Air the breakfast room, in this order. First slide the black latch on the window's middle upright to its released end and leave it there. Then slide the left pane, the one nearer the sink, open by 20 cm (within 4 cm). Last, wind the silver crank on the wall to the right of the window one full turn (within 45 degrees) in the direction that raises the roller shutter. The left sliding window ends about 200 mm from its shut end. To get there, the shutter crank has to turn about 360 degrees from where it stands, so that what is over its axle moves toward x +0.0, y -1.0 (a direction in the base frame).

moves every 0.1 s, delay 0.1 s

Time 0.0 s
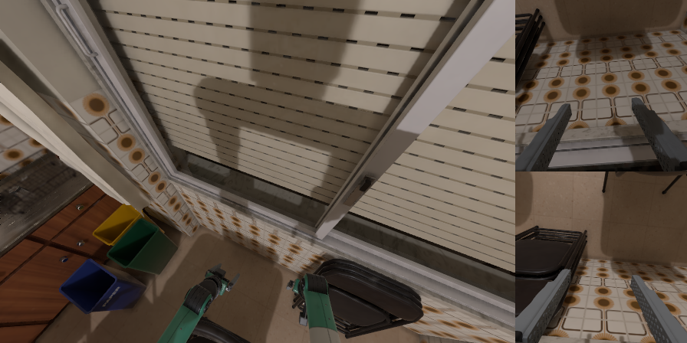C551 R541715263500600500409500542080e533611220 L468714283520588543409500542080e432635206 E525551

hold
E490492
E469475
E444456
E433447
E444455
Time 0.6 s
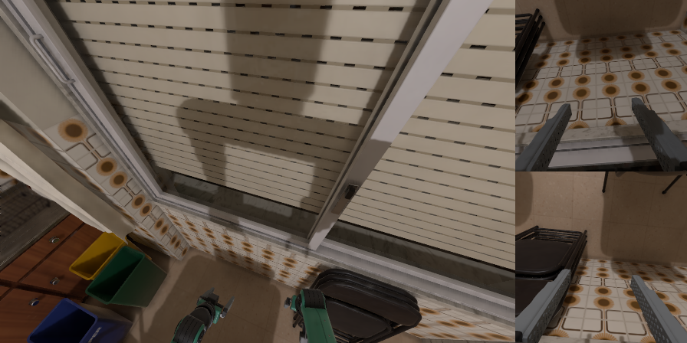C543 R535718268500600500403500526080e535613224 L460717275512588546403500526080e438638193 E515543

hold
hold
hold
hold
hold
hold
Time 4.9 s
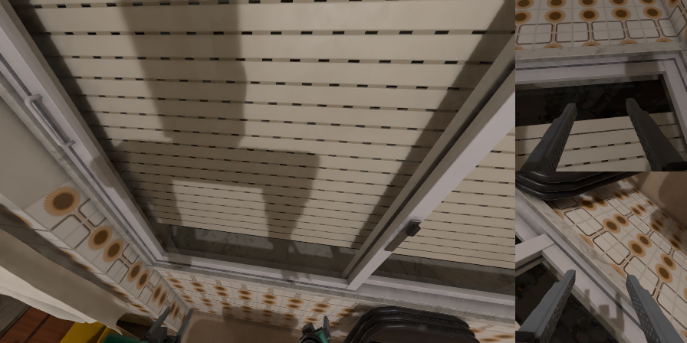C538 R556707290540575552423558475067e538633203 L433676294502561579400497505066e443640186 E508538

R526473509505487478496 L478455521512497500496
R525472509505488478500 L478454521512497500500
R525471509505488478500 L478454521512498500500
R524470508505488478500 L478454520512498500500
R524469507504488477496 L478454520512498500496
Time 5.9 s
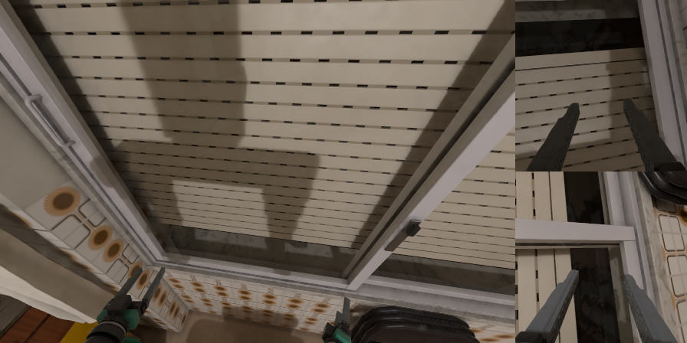C538 R576684297553538576482592467055e542637193 L415639310497532595400496498054e437639199 E508538

R521464506502489477500 L478453516511499500500
R520463506502490476500 L478453516511499500500
R520463505502490476496 L478453516511499500496
R519462505501490476500 L478453516511499500500
R519462505500490477500 L478452515511499500500
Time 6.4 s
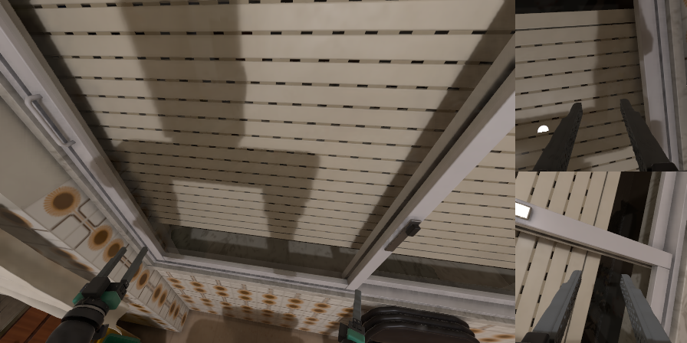C538 R584669299550519584517593469051e544638189 L406620317496518598400497497050e432636208 E508538

R518461504500490477500 L479452515511499500500
R518460504500490477496 L478452514511499500496
R517459504499491476500 L479452514510499501500
R517459504498491476500 L479452513510499500500
R516457504498491476500 L479452513510499500500
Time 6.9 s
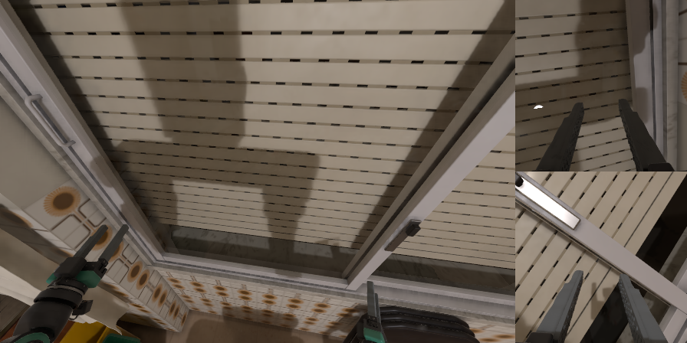C538 R592654301542505591550582473047e547638188 L398601323495503600400497495046e425631217 E508538

R516457504497491476496 L479452512510499500496
R515457503497492476500 L478452512510499500500
R515457503496492476500 L478451511510499500500
R515457502495492476500 L479452511509499500500
R515456502494493477496 L480452511509500500496
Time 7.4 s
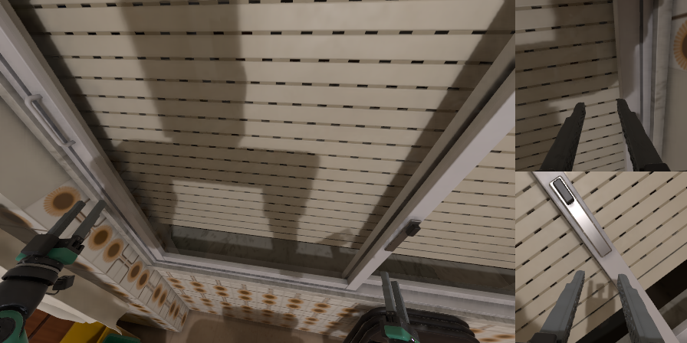C538 R598637302530497595577559477043e551637190 L389582328494490599400498494042e417624226 E508538

R514457502494493477500 L479451511509500500500
R514457502493494477500 L479451510509499500500
R513457502493494476500 L480451510509499500500
R513457502492494476496 L480453510509499500497
R512458502492494477500 L481457509508499499500
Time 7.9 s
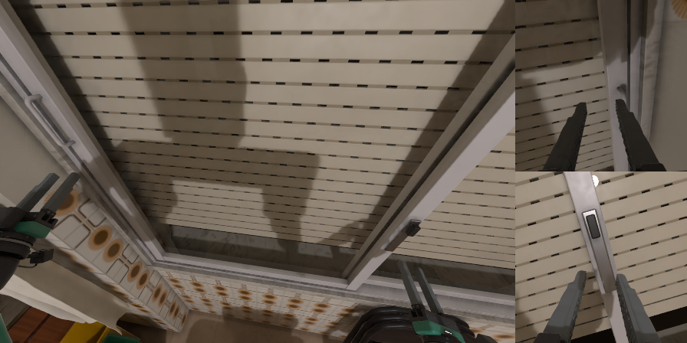C538 R604619303520498598594529481035e558635195 L381562332493478597400499493035e410614234 E508538

R512461501492495479500 L483462507507499499500
R510468500493496483500 L488470505505499499500
R508477499495498487500 L491477503504499500500
R505486499497499492500 L495487502
hold
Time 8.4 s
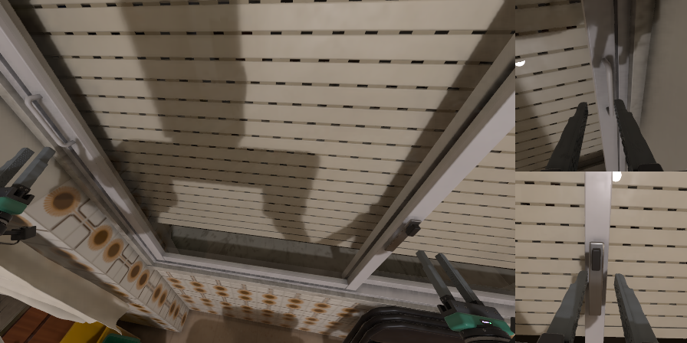C538 R608606303515503599599502485035e565631200 L375549335492470595400500492035e406607238 E508538

L499498500
R500499500 L500499500
hold
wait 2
R499495507500500500465
R498489515
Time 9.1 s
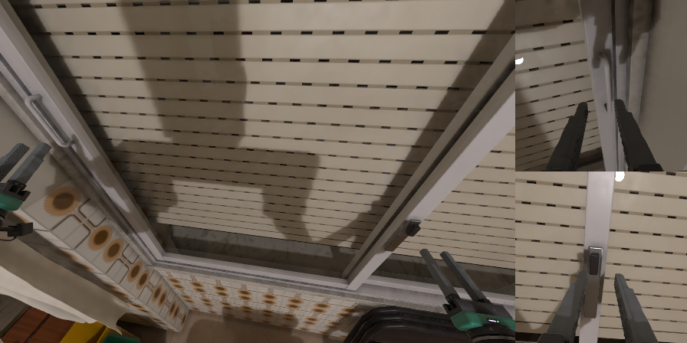C538 R608605303515503599599500485035e565630200 L375548335492469595400500492035e406606238 E508538

R497482525
R496479531
R497481531
R499487528
R501496524
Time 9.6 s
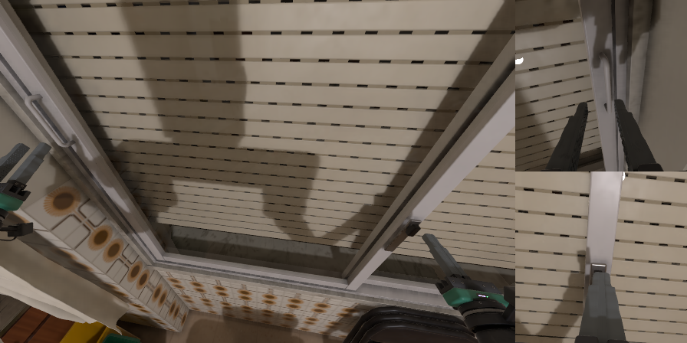C538 R607598314515503599599500485000e568625209 L375548335492469595400500492035e406606238 E508538

R502503521
R502511514
R501519508
R500524503
R500530501
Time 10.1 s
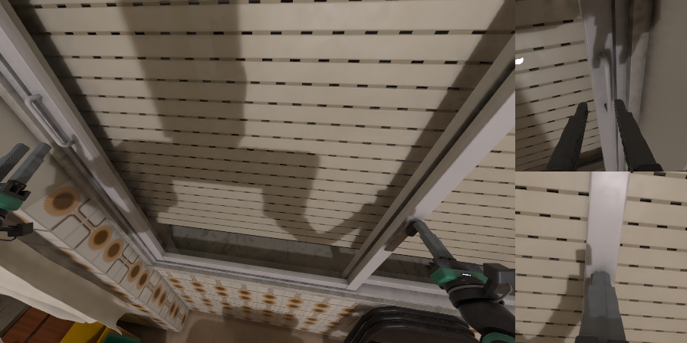C538 R608599320515502599599500485000e568623212 L375548335492469595400500492035e406606238 E508538

R500530501
R500526500
R499523500
R499521500
R499514500
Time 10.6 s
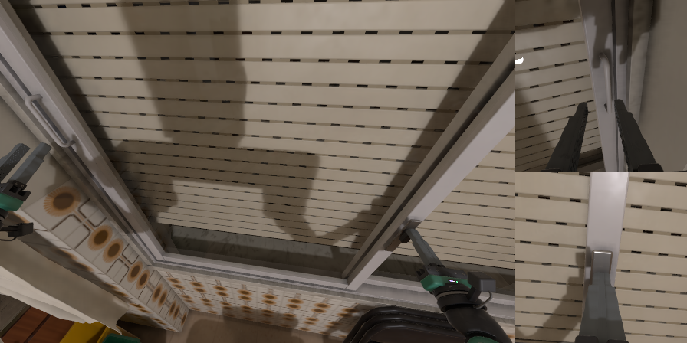C538 R608609320515502599599500485000e567625210 L375548335492469595400500492035e406606238 E508538

hold
hold
hold
R499508495 L497497507
R498504489 L494494515
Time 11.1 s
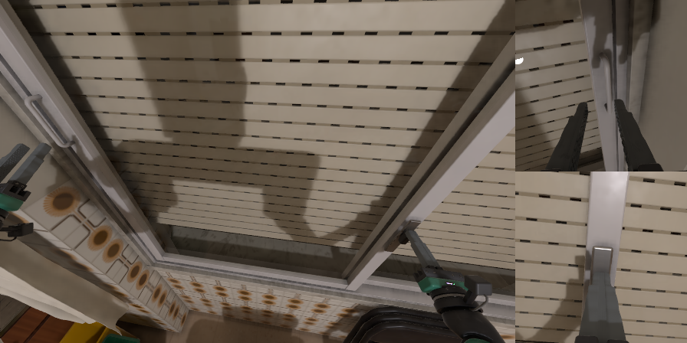C538 R608609320515500599599500485000e566625209 L375548335492469595400500492035e406606238 E508538

R496502473 L490490526
R495503456497499501510 L488489532
R500508443498499503508 L489488533
R507513439499499504515 L491489531
R515521439500499507500 L494491527
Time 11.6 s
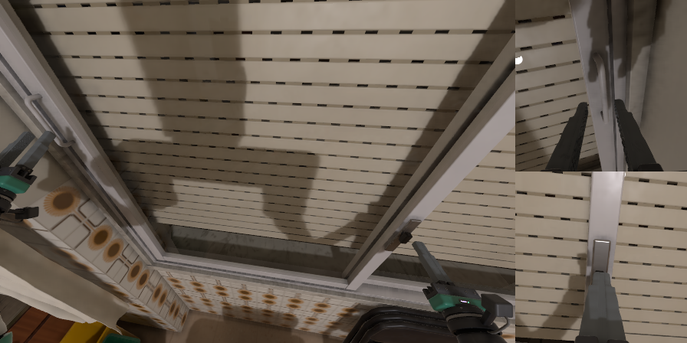C538 R607610307514503599599501486009e564631199 L371544346492469595400500492035e404594244 E508538

R520527440500498508517 L496493523500500500465
R522529441501498509500 L498495516
R523530442501499509510
R523531442501499509500
R523531442502500509508 L501500501
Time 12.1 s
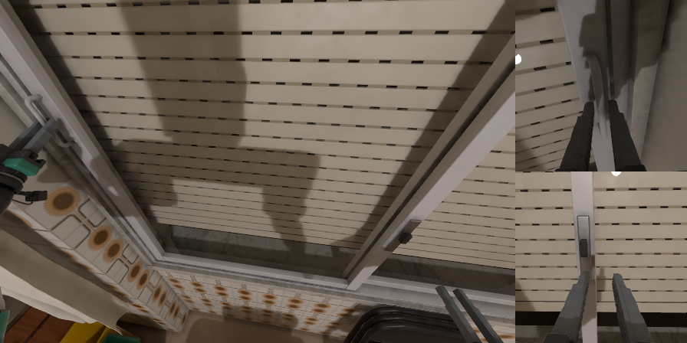C538 R615621283512505599598513488031e561636186 L370541353493469595400500492010e404587248 E508538

R522531442502500509500 L508500499
R522530442503501508508 L518500498
R522531441503501508500 L534500496
R522530441503501508507 L550500493
R522529442503502508500 L561500491
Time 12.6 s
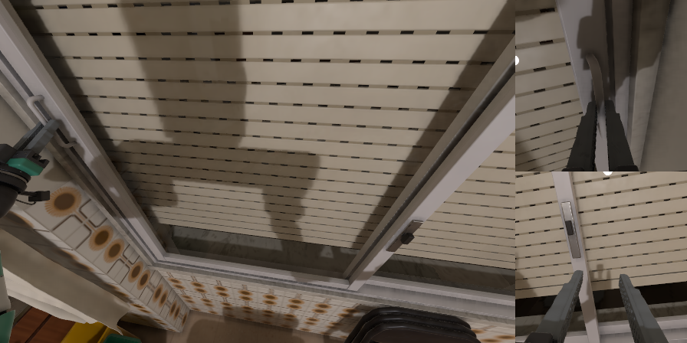C538 R624634260512502599596525488054e561637177 L374541353490470595401500490010e407592248 E508538

R520526446503502507503 L564500491
R516522456502502506500 L564500491
R512516467501501504500 L563500492
R507509480501501503500 L563500492
L563500492
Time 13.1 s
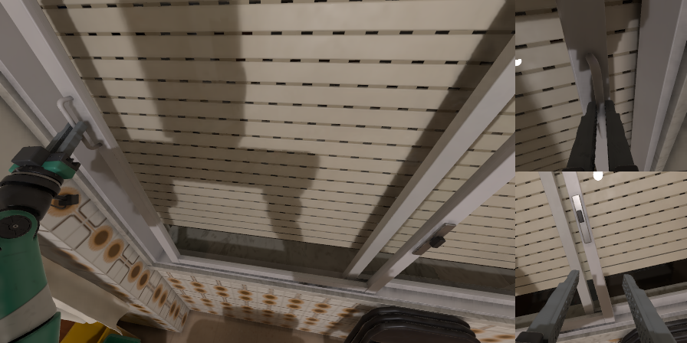C538 R630643242514500599593533487057e563637173 L395541349490470595401500489010e419601248 E508538

L563500492
R502500499 L562500492
L556500493
L546500494
L532500496
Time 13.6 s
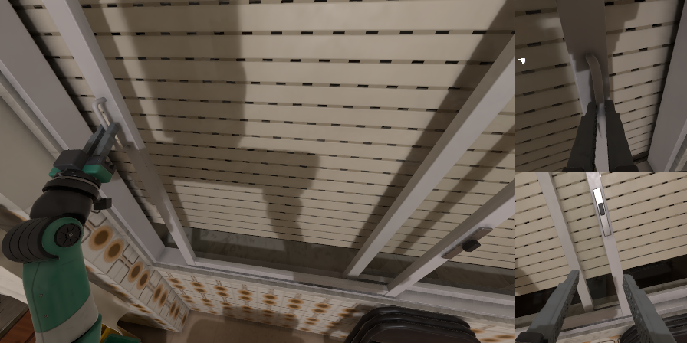C538 R631644240515500599593534486057e563637173 L416541346490469595401500489010e431606248 E508538

hold
hold
hold
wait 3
R502499500
R503499499
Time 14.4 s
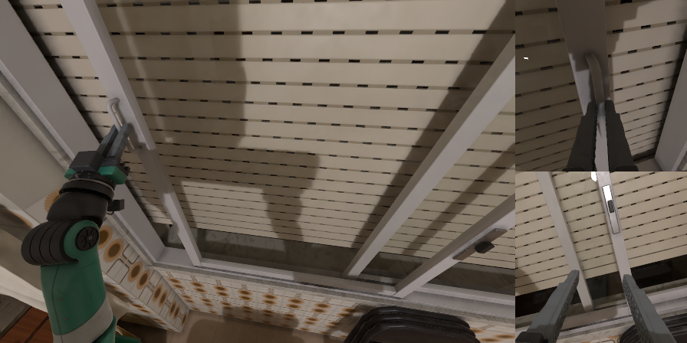C538 R631644240515500599593534486057e563637173 L420541346491469595401500490010e432607248 E508538

hold
hold
R501500500
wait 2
L507500500500502500526
hold
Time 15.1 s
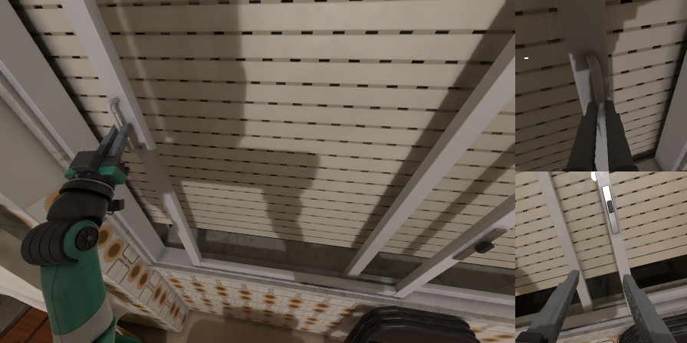C538 R631644240515500599593534486057e563637173 L420541346491469595400500490010e432607248 E508538

hold
hold
hold
hold
L500501497
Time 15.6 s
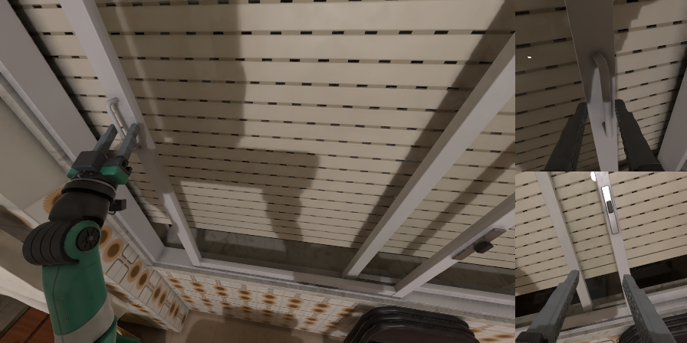C538 R631644240515500599593534486057e563637173 L422541346492469595400500492036e433607248 E508538

L501504491
L502509481
L502516471
L503520463
L503522458
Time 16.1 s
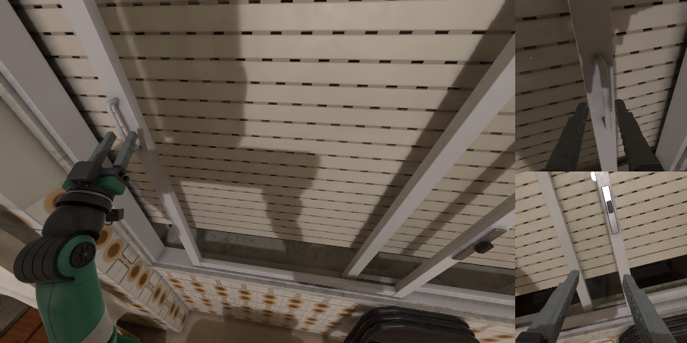C538 R631644240515500599593534486057e563637173 L423545338492469595400500492036e433613243 E508538

L503520461
L503516468
L502511479
hold
L500502495
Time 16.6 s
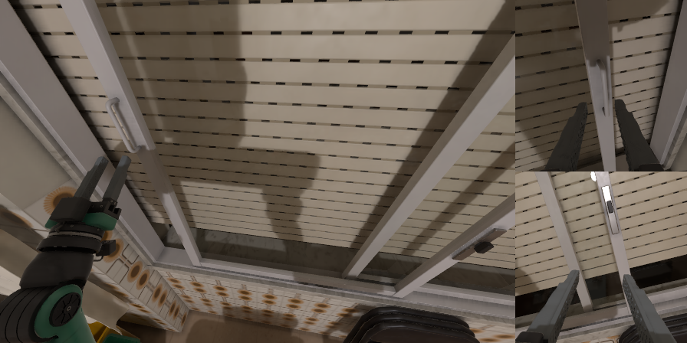C538 R631644240515500599593534486057e563637173 L424551326492469595400500492036e434622235 E508538

hold
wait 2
E498500
E484501
E457503
E423505
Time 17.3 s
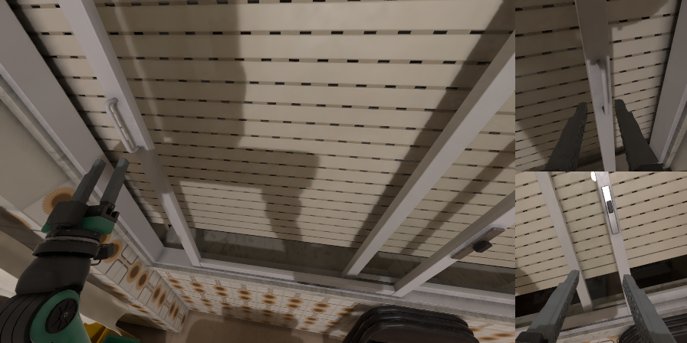C538 R631644244512500599593534489057e565637175 L421551323490469595401500489036e434622233 E507538

E391507
E367509
E354509
E354509
E368508
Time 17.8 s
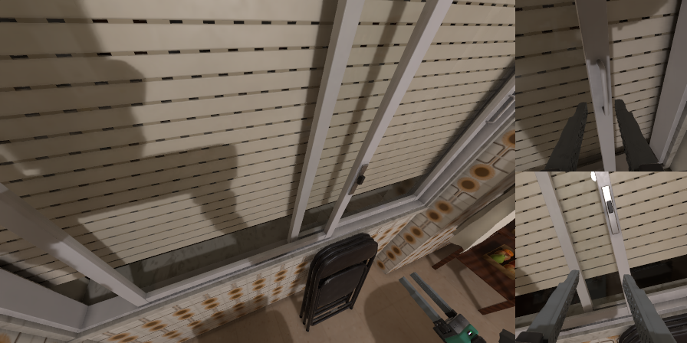C540 R599643316453500588583534544057e583636222 L381551262438469572425500434036e443621195 E472540

E394507
E429505
hold
hold
hold
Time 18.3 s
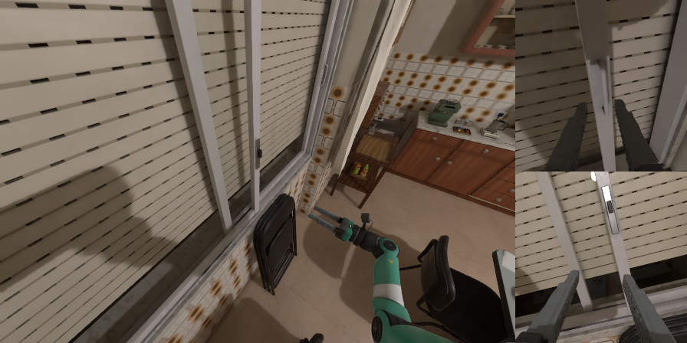C542 R550642352419500558555534576057e578635260 L378550207412469537461500408036e463620174 E446542

hold
hold
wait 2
B500498500
B500496500
B500492500
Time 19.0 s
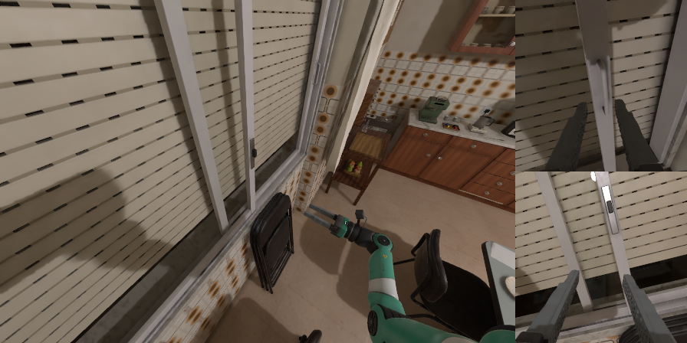C542 R549642352418500558554534577057e577635261 L378550205412469536462500407036e464620174 E445542

B499488500
B499483500
B499480500
B499476499
B498472499
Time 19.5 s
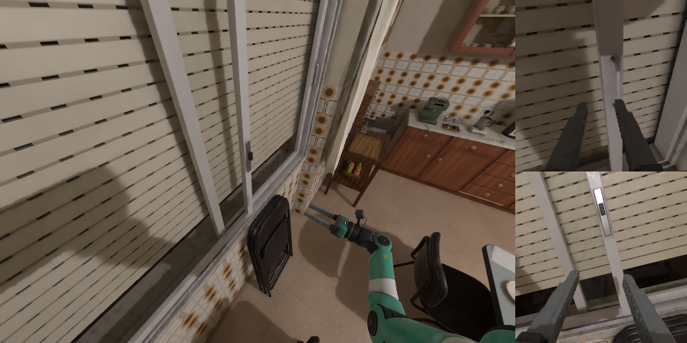C542 R549642352418500558554534577057e577635261 L378550205412469536462500407036e464620174 E445542

B498468500
B498464500
B498461500
B498457499
B497454499
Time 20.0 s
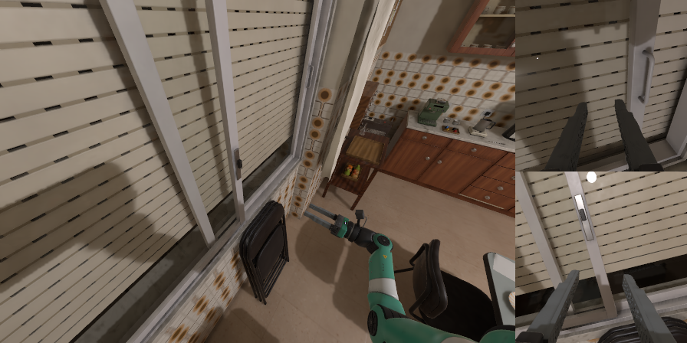C542 R549642352418500558554534577057e577635261 L378550205412469536462500407036e464620174 E445542

B497450499
B497447500
B497444500
B497442499
B497439499
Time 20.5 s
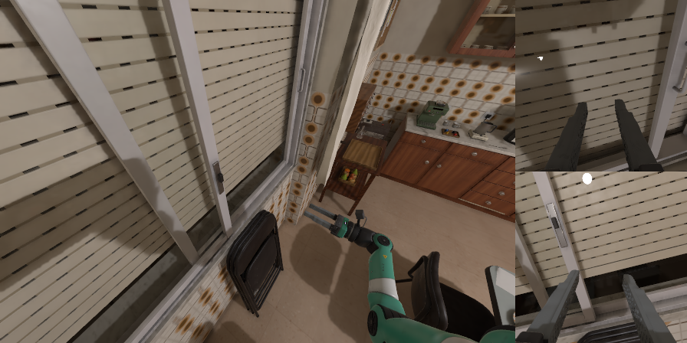C542 R549642352418500558554534577057e577635261 L378550205412469536462500407036e464620174 E445542

B497436499
B496434499
B496432499
B496430500
B496428500
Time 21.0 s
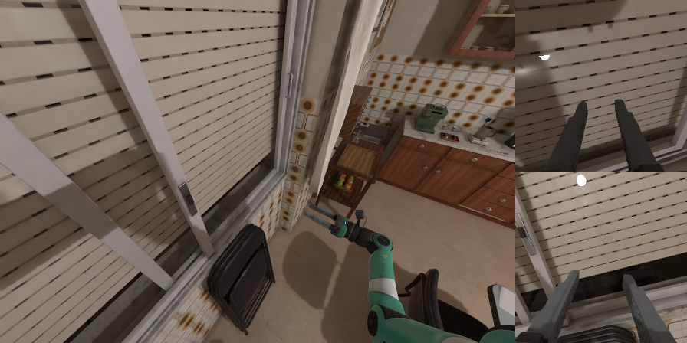C542 R549642352418499558554534577057e577635261 L378550205412469536462500407036e464620174 E445542

B496426499
B496425499
B496423499
B496422499
B496422499
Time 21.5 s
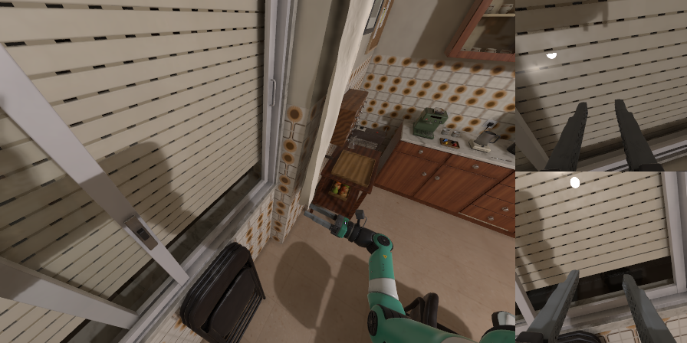C542 R549642352418500558554534577057e577635261 L378550205412469536462500407036e464620174 E445542

B495422499
B495421499
B495420499
B496420499
B496421499
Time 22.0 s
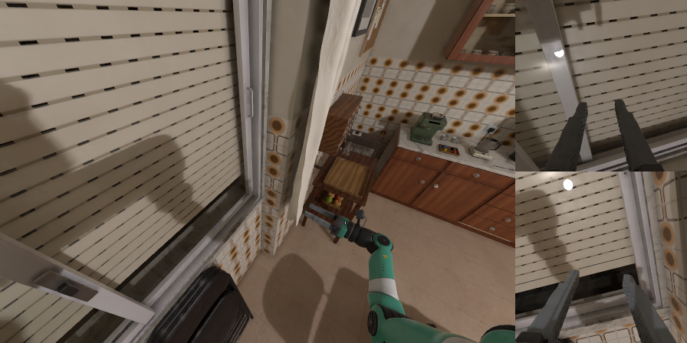C542 R549642352418500558554534577057e577635261 L378550205412469536462500407036e464620174 E445542

B496422499
B496422499
B496423499
B496424499
L500500500 B496426499
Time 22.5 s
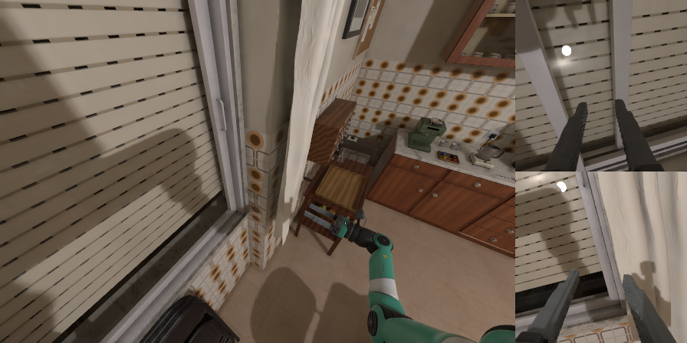C542 R549642352418500558554534577057e577635261 L378550205412469536462500407036e464620174 E445542

B496427499
B496428499
B496430500
B496433500
B496435499
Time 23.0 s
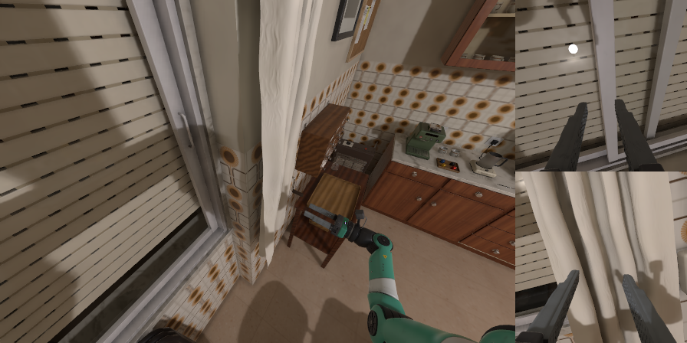C542 R549642352418500558554534577057e577635261 L378550205412469536462500407036e464620174 E445542

B496437499
B497440499
B497443499
B497446499
B497448500
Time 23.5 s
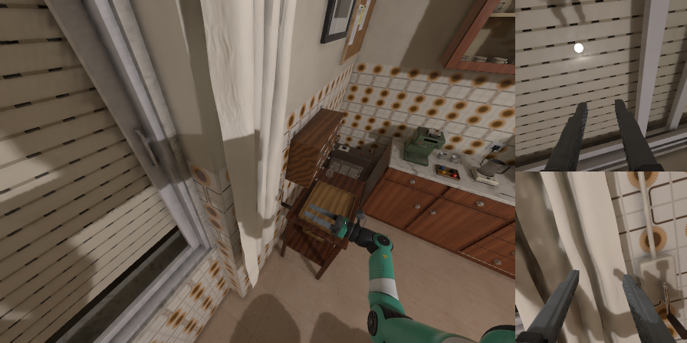C542 R549642352418500558554534577057e577635261 L378550205412469536462500407036e464620174 E445542

B498452500
B498455500
B498459499
B498462499
B498466499
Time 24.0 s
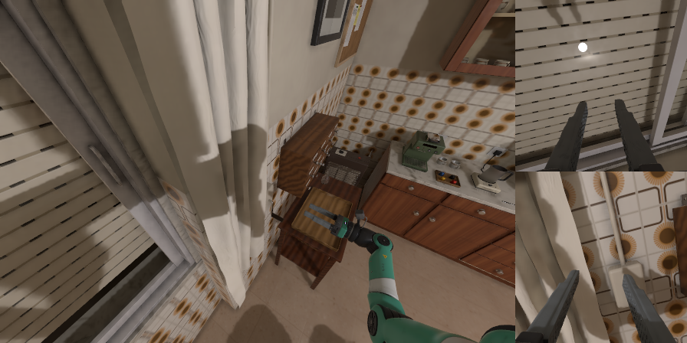C542 R549642352418500558554534577057e577635261 L378550205412469536462500407036e464620174 E445542

B498470500
B498474500
B499477500
B499481500
B499485500
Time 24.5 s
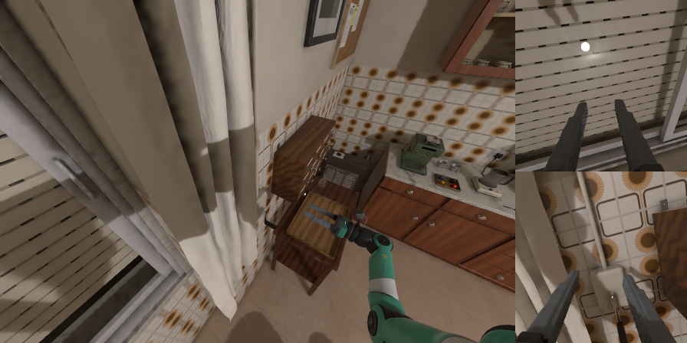C542 R549642352418500558554534577057e577635261 L378550205412469536462500407036e464620174 E445542

hold
hold
hold
hold
hold
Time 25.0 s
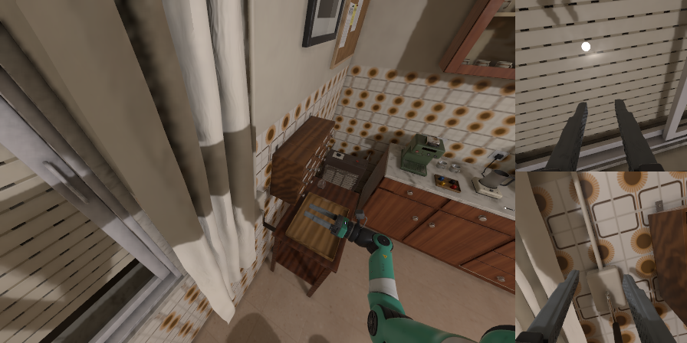C542 R549642352418500558554534577057e577635261 L378550205412469536462500407036e464620174 E445542

hold
R500501500 L500501500
R500505500e500505500 L500505500e500505500
R500510500e500510500 L500510500e500510500
R500516500e500516500 L500516500e500516500
R500521500e500521500 L500521500e500521500
R500526500e500525500 L500526500e501526500
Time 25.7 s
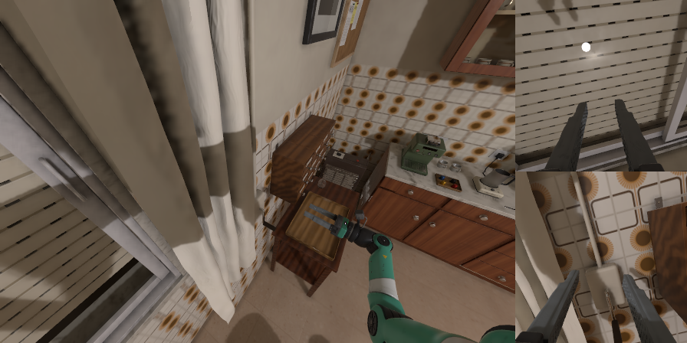C542 R549643352418500558554534577057e577635261 L378550205412469536462500407036e464621174 E445542

R500532500e500527501 L500532500e503530499
R500532500e500528501 L500532500e503530499
R500532500e500528501 L500532500e502530499
R500529500e500528500 L500529500e501529500
R500529500e500528500 L500529500e500528500
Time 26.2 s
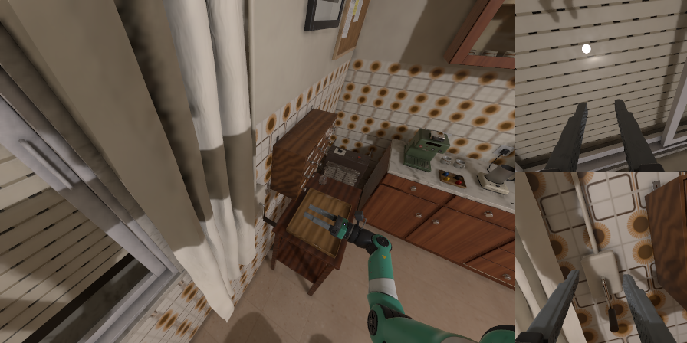C542 R549644352418499558554534577057e577635261 L378552205412469536462500407036e465621173 E445542

R500528500e500528500 L500528500e500528500
R500527500e500528500 L500527500e500528500
R500528500e500528500 L500528500e500528500
R500527500e500528500 L500527500e499527500
R500529500e500528500 L500528500e500528500
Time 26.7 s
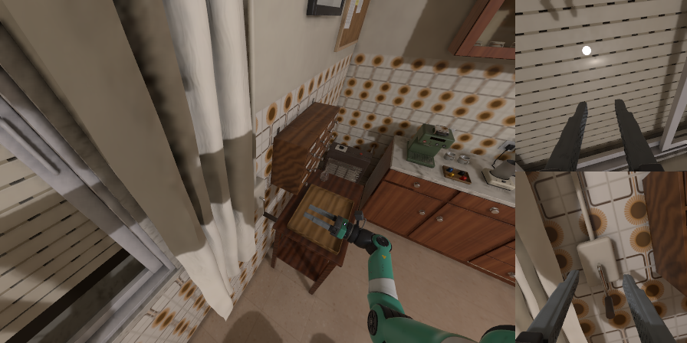C542 R549644352418500558554534577057e577635261 L378552205412469536462500407036e465621173 E445542

R500527500e500528500 L500527500e500528500
R500527500e500528500 L500527500e499527500
R500527500e500528500 L500528500e500528500
R500529500e500528500 L500529500e500528500
R500528500e500528500 L500528500e500528500
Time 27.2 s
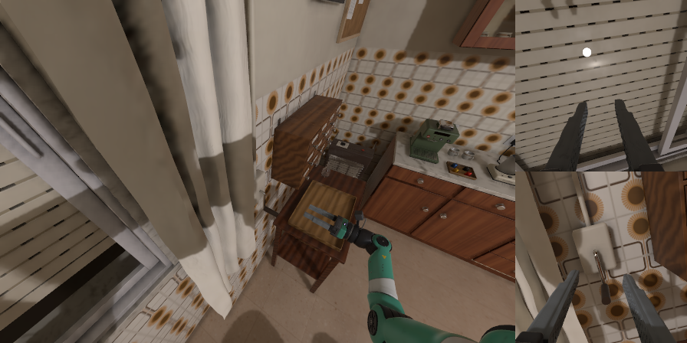C542 R549644352418500558554534577057e577635261 L378552205412469536462500407036e465621173 E445542

R500528500e500528500 L500527500e500528500
R500527500e500528500 L500527500e499527500
R500528500e500528500 L500528500e500528500
R500527500e500528500 L500528500e500528500
R500527500e500528500 L500527500e500528500
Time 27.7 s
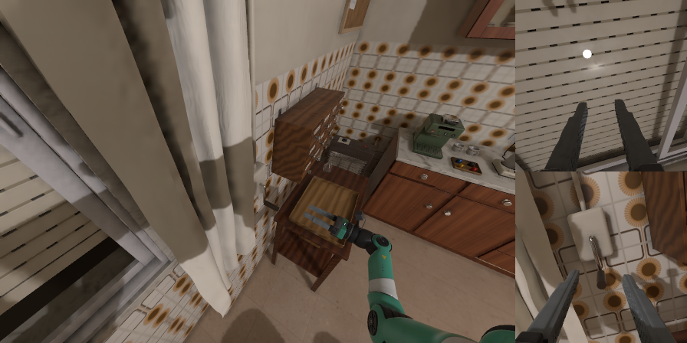C542 R549644352418500558554534577057e577635261 L378552205412469536462500407036e465621173 E445542

R500527500e500528500 L500527500e500528500
R500528500e500528500 L500528500e500528500
R500528500e500528500 L500528500e500528500
R500526500e500528500 L500526500e498526501
R500521500e500528499 L500521500e495524502
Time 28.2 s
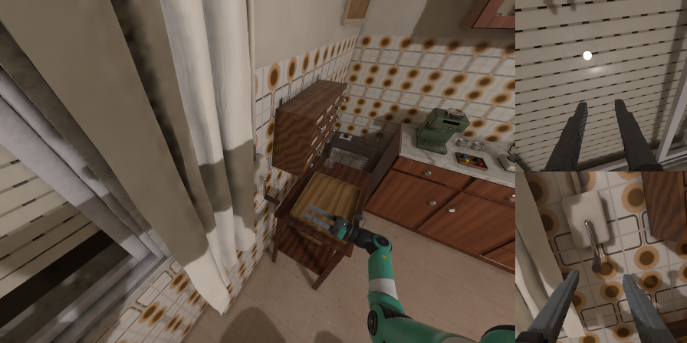C542 R549644352418500558554534577057e577635261 L378552205412469536462500407036e465621173 E445542

R500515500e500522499 L500515500e496518501
R500509500
hold
L500502500
hold
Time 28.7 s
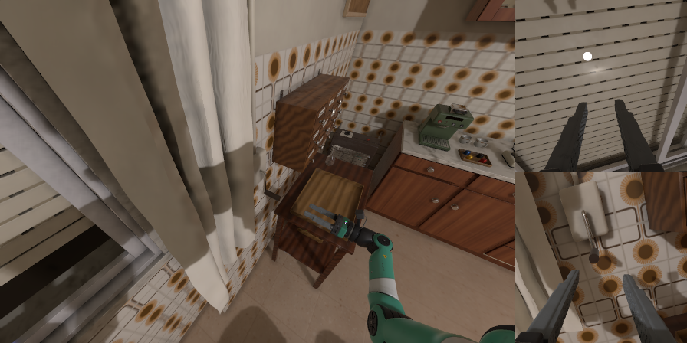C542 R549642352418500558554534577057e577635261 L378550205412469536462500407036e464620174 E445542

hold
hold
R493501503
R485501507500499500495
R473501513
R463501518500499500491
